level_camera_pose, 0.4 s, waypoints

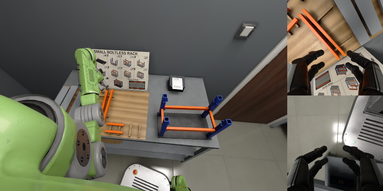R 251 1110 -29, 19 98 -8, -98 19 2, 40, tips 18 -28 147, 18 28 147, -18 28 147, -18 -28 147. L -280 639 517, 2 100 5, -71 -2 70, 58, tips 18 37 147, 18 -37 146, -18 -37 147, -18 37 146. Base. Head 20 55. Camera 1627, 0 82 57, 100 0 0
R563777243519598492402519502040t500500500i500500500m500500500r500500500 L430660379502600505429498570058t500500500i500500500m500500500r500500500 B500500500 E500500

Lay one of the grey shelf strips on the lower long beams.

Rt500500501 L401666360500600501404500527058
